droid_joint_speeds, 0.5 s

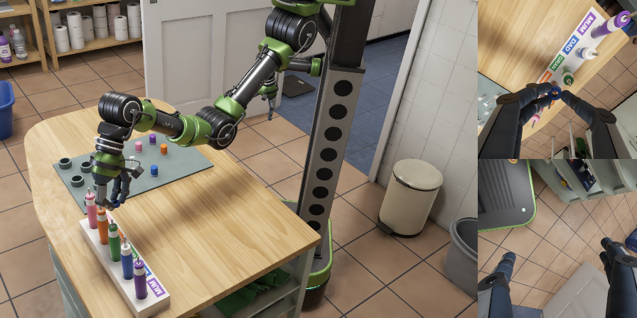R joints 0 -48 138 0 -109 0, 185 -219 760, 37 0 -93, 93 0 37, 126, tips 0 -75 146, 12 74 147, -12 74 147. L joints 53 48 79 -14 -91 -162, 459 764 1033, -1 -3 -100, 25 97 -3, 12, tips 0 13 145, 12 -17 146, -12 -15 146. Torso joints 566. Base. Camera 103 1579 1806, 6 -80 -59, -99 -12 6

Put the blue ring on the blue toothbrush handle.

[0.01, 0.00, 0.00, 0.00, 0.00, -0.01, 0.00, 0.000, 0.000, 0.000, 0.000, 0.000, 0.000, 0.000, 0.000, 0.000, 0.17, 0.16, -0.39, 0.00, 0.23, 0.03, 1.00, 0.000, 0.000, 0.000, 0.000, 0.000, 0.000, 0.000, 0.000, 0.000, 0.000, 0.000, 0.000, 0.000]
